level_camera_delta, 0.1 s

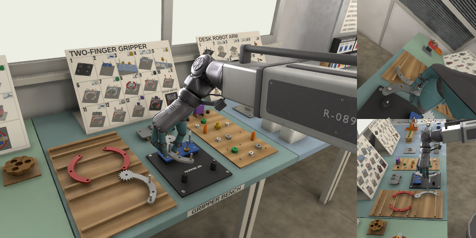R -7 416 591, 0 100 -1, -89 -1 -46, 11, tips 15 35 122, 24 61 122, 6 61 122, -8 28 65, -17 31 57. Base. Camera 510, 2 48 88, 100 -5 0

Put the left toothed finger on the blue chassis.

R518513512500500499489t501512496i499493498m499494497r500500499l500500501 B500500500
